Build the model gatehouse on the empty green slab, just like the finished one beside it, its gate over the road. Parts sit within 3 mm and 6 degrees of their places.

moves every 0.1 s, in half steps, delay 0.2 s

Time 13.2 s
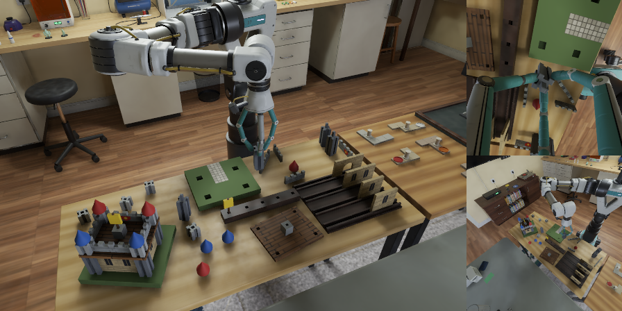C538 R514644440501600500491500600026t500483698i518509699m482509699e427569443

R389502444500476502500
R399508448500480502500
R412514455500484502500
R430526466498486502500t500507498i486495496m514495496
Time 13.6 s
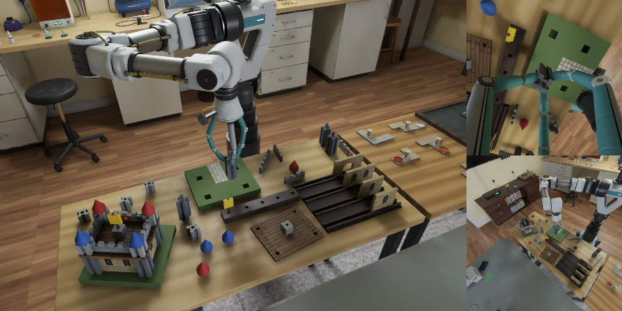C538 R493644430501600500476500597026t500483698i518509699m482509699e410574454

R449538475498490502500
R473542485500492500500
R488540491
R498528496
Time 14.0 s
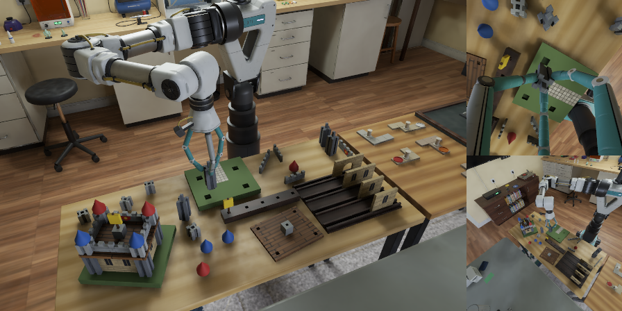C538 R479647424500600500467500595026t500483698i518510699m482510699e402578461

R500516498498500502500
hold
hold
R504502498500500500500
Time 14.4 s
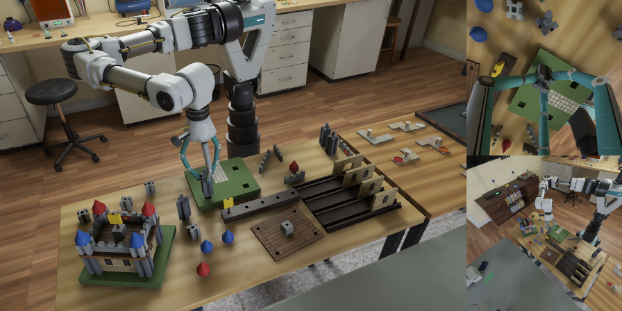C538 R477652423500600500466500594026t500483698i518510699m482510699e401579462

hold
R504502498502500500500
R504506496504502502500
R502508496506502502500
R502510498
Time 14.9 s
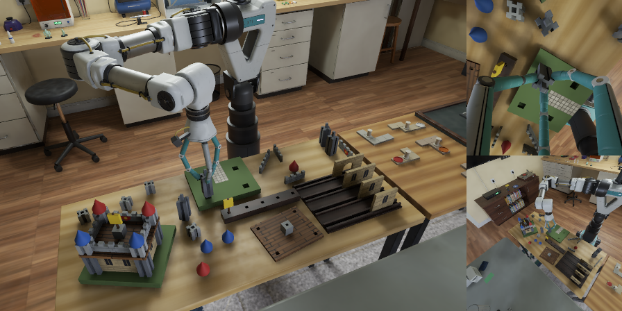C538 R477653422500600500466500594026t500483698i518510699m482510699e401579462

hold
R504506500
R504506498
R504506498
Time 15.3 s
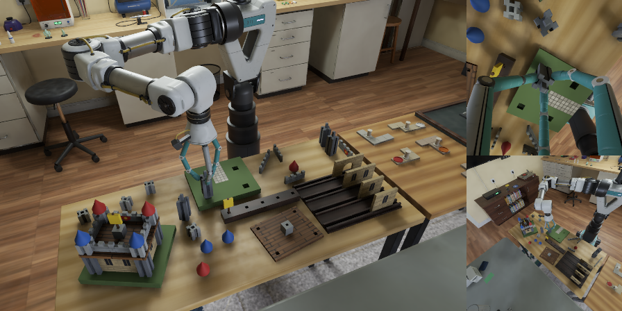C538 R477654422499600502466497594026t500483698i518510699m482510699e402579461

R502506498
R502506498
R502510498
R502512498t500506498m515495495
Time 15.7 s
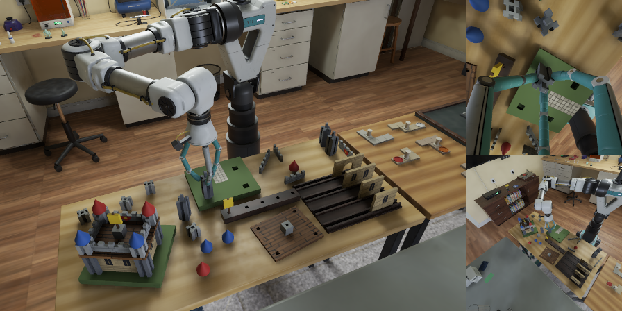C538 R477654422499600503466497594026t500483698i518510699m482510699e402579461

R502512498
R504510500
R504508500
hold
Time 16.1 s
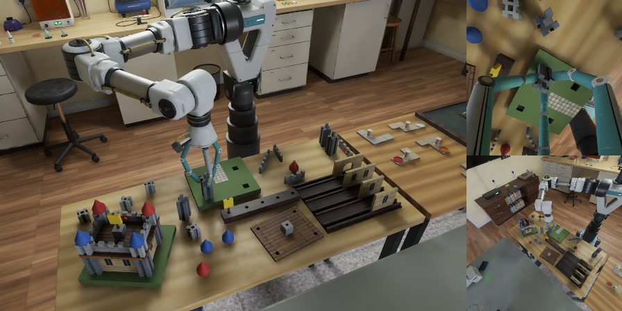C538 R477656422499600502466497594026t500483698i518510699m483510699e402579461

R502504498
R502504498
hold
hold
hold
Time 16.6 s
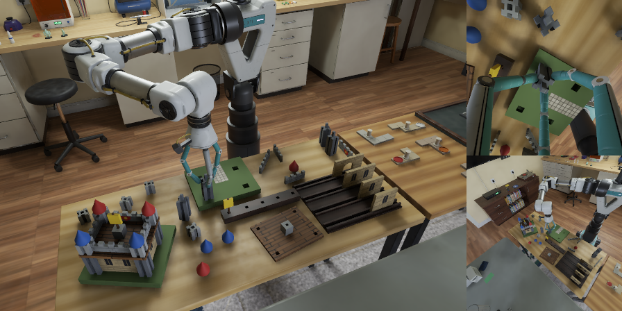C538 R477657422499600502466497594026t500483698i518510699m483510699e402579461

Rt500503499i492497498m507497498
Rt500499500i500500501m500500501
Ri501500500m499501500
Rt500498500i501501500m499501500
Rt500498500i502501499m499501499
Rt500497500i502502500m498501500
Rt500488501i507505500m493504500
Rt500484501m492505500
Rt500484501m494504500
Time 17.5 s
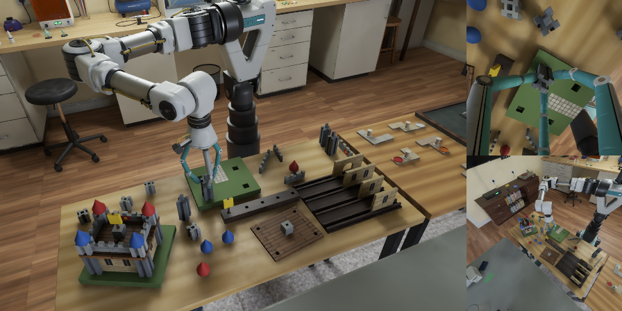C538 R477657422499600502466497594032t500481698i521511699m480511699e402579461

Rt500492500
R502494498t500501500
R502478498
R504458498
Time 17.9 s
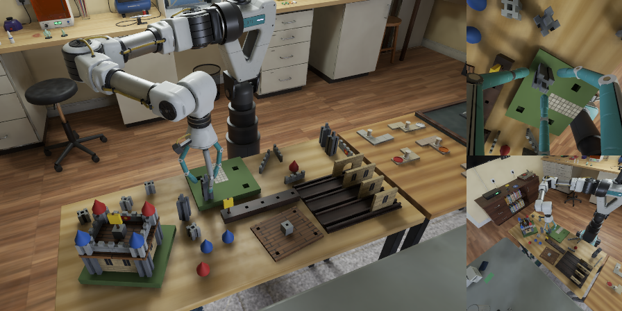C538 R477657422499600502466497594054t500463699i527516699m473516699e402579461

R504440498t500502500
R518432505500498500500
R541434516
R572448534500496500500
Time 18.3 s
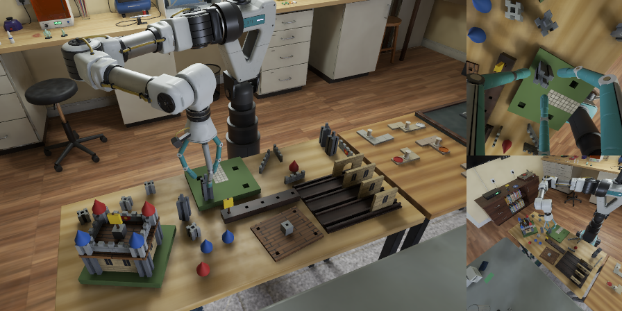C538 R477651422499600502466497594052t500467699i528516699m473516699e402578461

R598470547
R615488556500496500500
R621500559500496500500
R623502561500494500500
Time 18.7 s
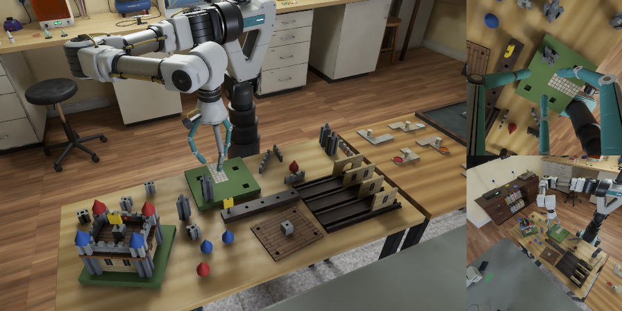C538 R487641427499600502465498594051t500468699i528516699m473516699e408576456

R623504561500494500500
R625502563500494500500
R625502561500494498500e592434461
R623502563500494498500e600430467
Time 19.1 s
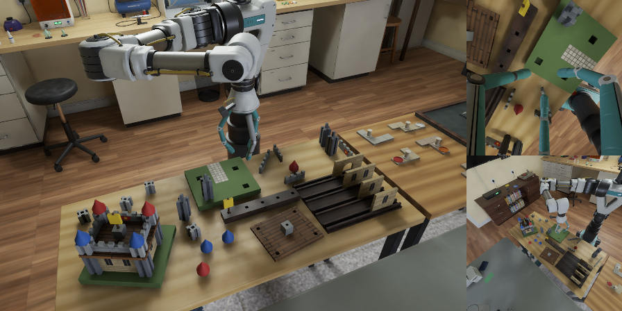C538 R508641437499600501462498592051t500468699i528516699m473516699e423573445

R621500561500494498500e602440473
R621502561500494498500e612464474
R623504559500494498500
R623504561500494498500
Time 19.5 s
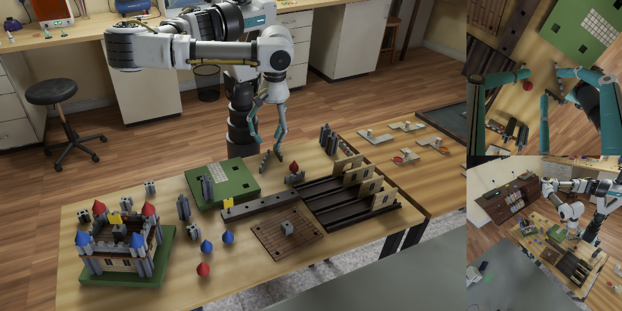C538 R529640448499600501459499591051t500468699i528516699m473516699e444564437

R623504563500494498500
R623502563500494498500
R623502561498494500500
R617502558498494500500e617482514
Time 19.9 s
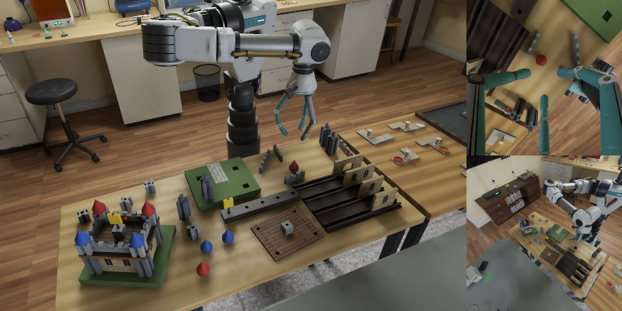C538 R550640459499600501455499590051t500468699i528516699m473516699e467561434

R609502554e609484520
R598506547500496498500e591490521
R584514541e577496520
R564526531
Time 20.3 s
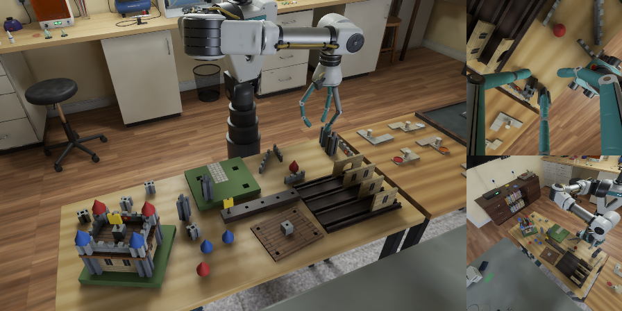C538 R570640469499600500452500588051t500468699i528516699m473516699e490559436

R541538518500498498500
R522538507
R510526503
hold
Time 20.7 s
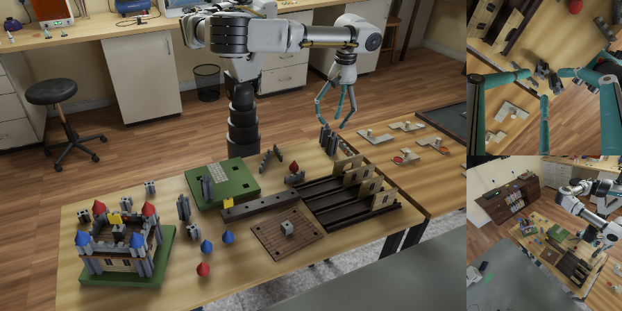C538 R581644475499600500451500587051t500468699i528516699m473516699e502561439

hold
hold
hold
R502516498t500499500
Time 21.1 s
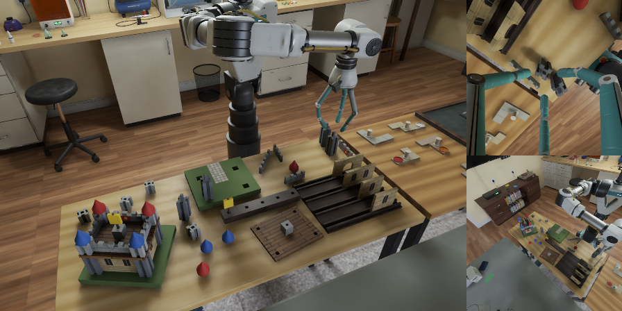C538 R582646476500600500451500587051t500468699i528516699m473516699e503562439

R502530498t500504499i494497499m505497499
R502546498t500501500i498499500m501499500
R504552498i498499500m501499500
R504552498t500505500i494497499m506496499
R504544498t500499500i500500501m500500501
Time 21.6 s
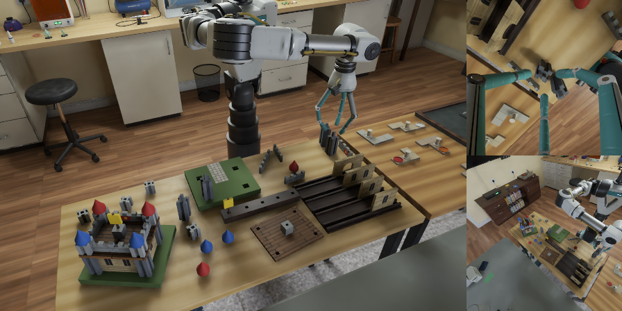C538 R582650475500600500451500587045t500470698i524514699m475514698e503564438

R504536500t500504499i495497499m505497499
R502528500t500499501i504502501m497502501
R502518500
hold
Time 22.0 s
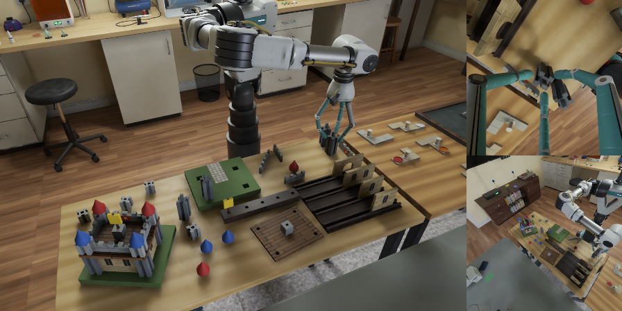C538 R582658475500600500451500587042t500471699i522513699m477513699e504568438

R504506498
hold
hold
hold
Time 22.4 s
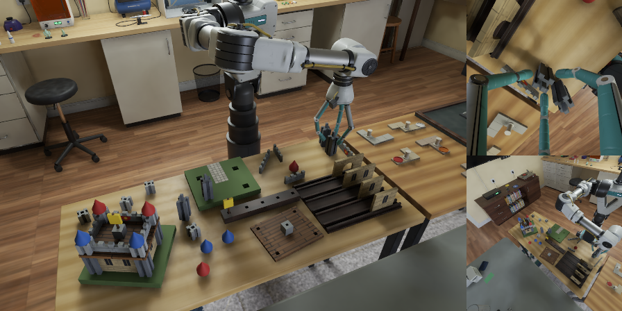C538 R582660475500600500451500587045t500471700i525514700m475514699e505569438

Rt500505500i496498500m504498500
hold
Rt500505500i496497500m504498500
Rt500505500i496497500m504498500
Rt500505500i496498500m504498500
Rt500505500i496498500m504498500
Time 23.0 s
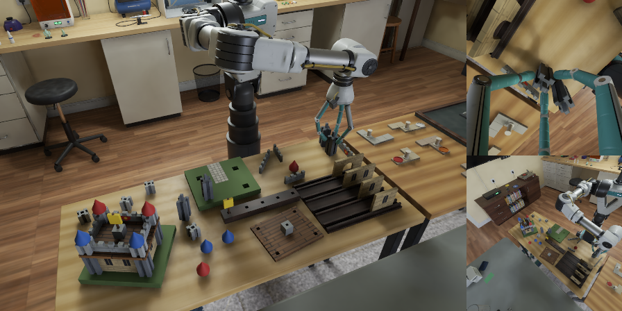C538 R582660475500600500451500587036t500476700i521512699m479512699e505569438

Rt500505500i500501500m499500500
Rt500503499i495498499m504498499
Rt500506498i490494497m509494497
Rt500508496i484490494m516491494
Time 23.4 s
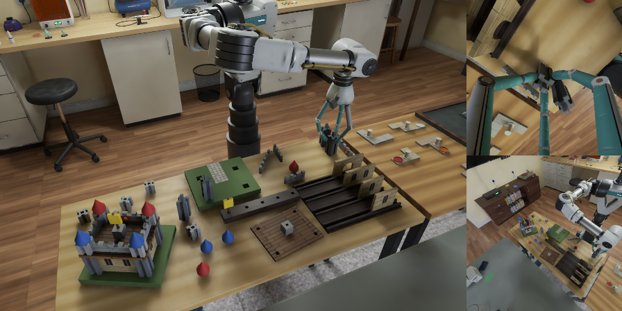C538 R582660475500600500451500587030t500481700i520511700m481511700e505569438

R502496500t500509497
R502482500i486493495m514493496
R498464496500502500500m513494496
R492448494
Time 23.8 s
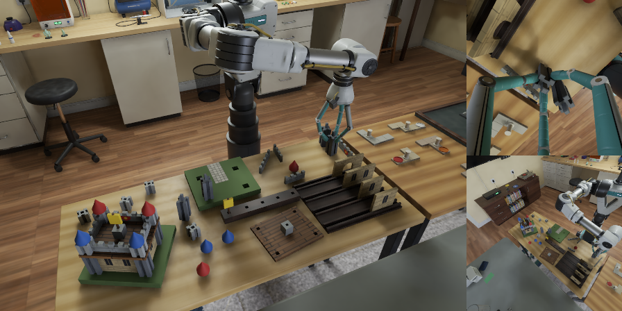C538 R582660475500600500451500587024t500484698i518508699m482509698e505569438

R477440485
R455440474500502502500
R432450458500504502500
R411464447500506502500e389470482
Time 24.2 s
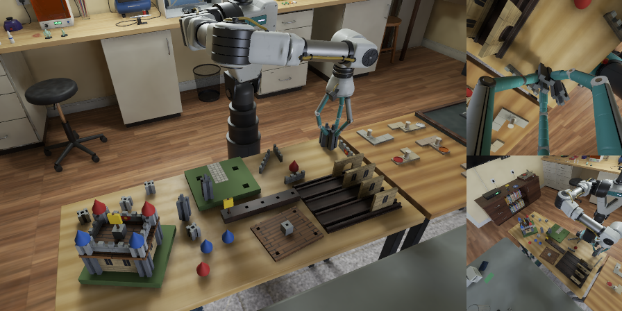C538 R581652475501600500452500588024t500485698i518508699m482509699e501565437

R397480440500506500500e371480483
R391492438500506500500e364486489
R389500436502508502500
R389502436502508502500
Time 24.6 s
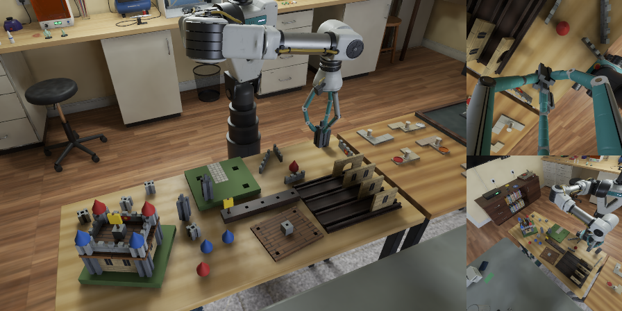C538 R566644466500600500454501589024t500485698i518508699m482509699e485561434

R389502436500508502500
R389502436500506502500
R387502436500506502500
R387504436500506502500e360512535
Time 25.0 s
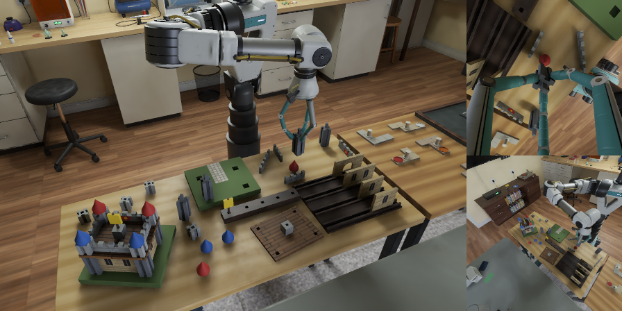C538 R547644455501600500458500591024t500485698i518508699m482509699e462562434

R391504436500506502500i485495496m514495496e366514541
R395502440500506502500e375514545
R405504445500506502500e387518548
R416510451
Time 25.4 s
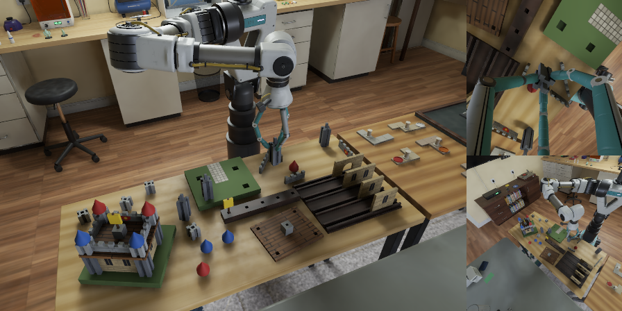C538 R527644444501600500462500592024t500485698i518509699m482509699e440565438

R432520460500504502500
R448534469
R467542478
R485544487
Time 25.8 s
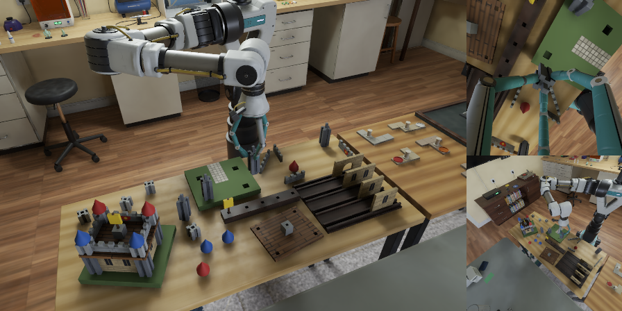C538 R511645436500600500464500593024t500485698i518509699m482509699e425569444

R496534494
R500520498500502500500
hold
hold
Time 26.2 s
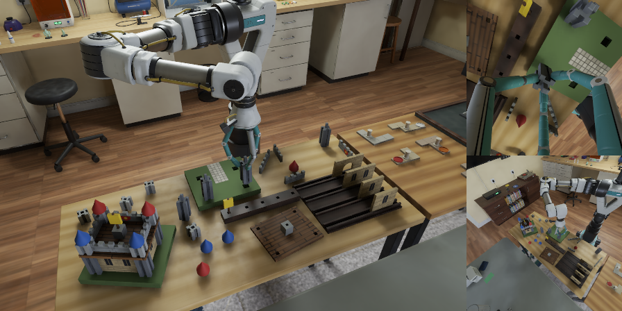C538 R506652433500600500465500594024t500485698i518509699m482509699e422572446

hold
R504502498
Rt500506498i485494495m515495495
R506506494504498502500
R506510492510496505500
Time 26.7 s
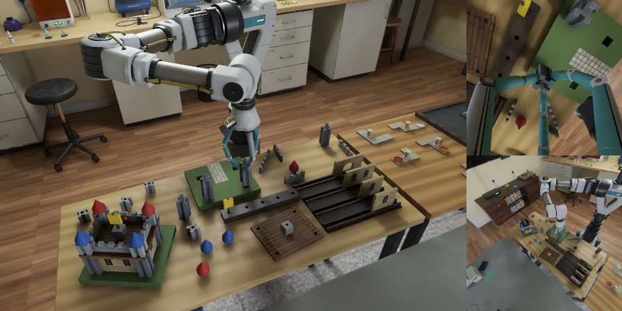C538 R506652433500600500466500594024t500485698i518509699m482509699e421572446

R506512492
hold
R504508498
hold
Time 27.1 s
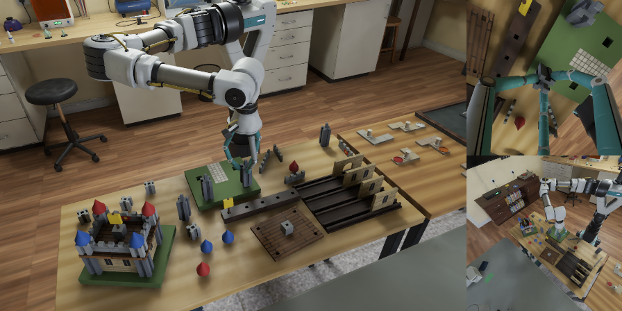C538 R507654433498600504464495593024t500485698i518509699m482509699e423572445

R502508498
hold
R502508500
R504508500
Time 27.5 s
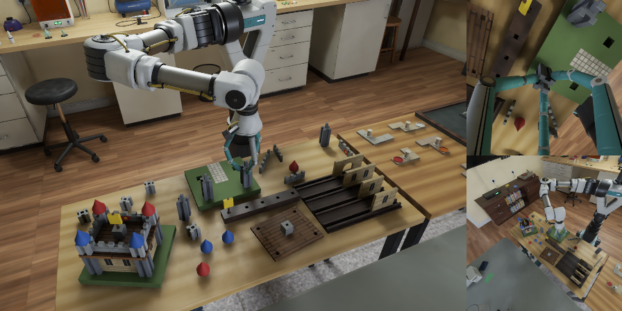C538 R507654433498600505464495593024t500485698i518509699m482509699e424573445

R504510500
R504512498
R502512498
hold
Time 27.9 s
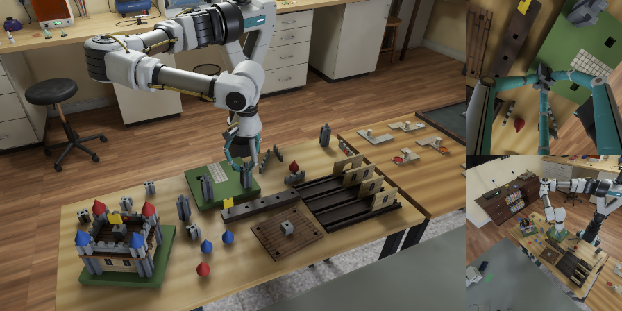C538 R507656433498600504464495593024t500485698i518509699m482509699e424573444

R502506498
hold
hold
hold
R504504498t500503499i492497498m508498498
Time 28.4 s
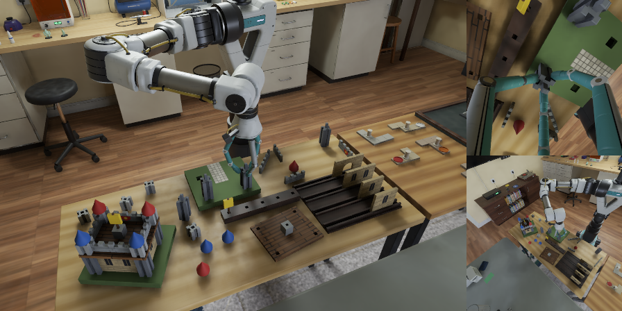C538 R506657433498600504464495593024t500485698i518509699m482509699e424574444

Rt500499500i500500501m500500501
Ri501500500m499500500
Rt500498500i501501500m499501500
Rt500497500i501501499m499501499
Rt500496500i502502499m498502499
R502502500t500487501i507505500m493505500
Rt500482501i508505500m491506500
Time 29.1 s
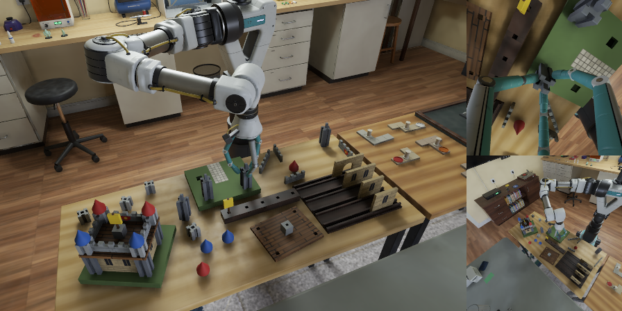C538 R507657432498600504464495593028t500484698i520510700m480510699e424574444

Rt500482502m494504501
Rt500493501
R502494498t500501500i500501500
R504480498t500504500i500501500
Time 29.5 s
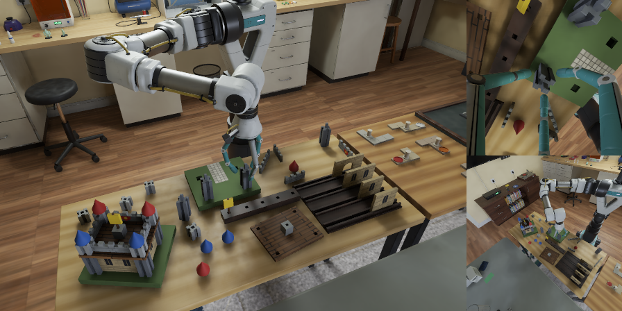C538 R507657433498600504464495593053t500466699i528515699m472516699e424574444

R504460496t500503500
R504442496e483476513
R516434505
R535434524500502502500
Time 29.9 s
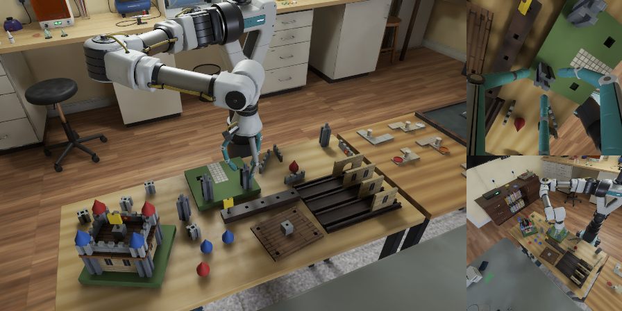C538 R507654433498600504464495593053t500467699i528516699m472516700e424573445

R562450543500506502500
R585470563500508500500
R600488573498510500500e568472474
R606498582498512500500e582470472
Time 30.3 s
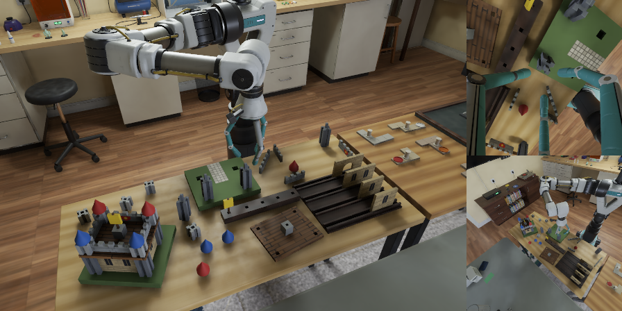C538 R511642436498600504465495594052t500467700i528516699m472516700e427568443

R608502582498512500500e593466475
R608504582498512500500
R608502582500512498500
R608502584500514498500
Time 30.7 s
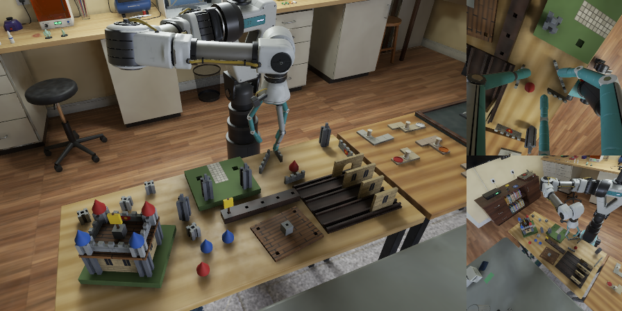C538 R529641449498600503471497596052t500467700i528516699m472516700e444563437

R608502582498514498500
R608504582498514498500
R608504582498512498500e618472506
R606502582498512498500e619474514
